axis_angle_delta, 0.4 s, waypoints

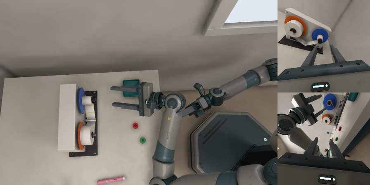R 428 288 83, 27 95 15, 10 12 -99, 52. L 656 398 159, 77 54 -34, 63 -53 57, 60. Camera 394 497 1096, 21 -19 -96, -69 -73 -1

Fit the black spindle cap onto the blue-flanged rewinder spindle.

done
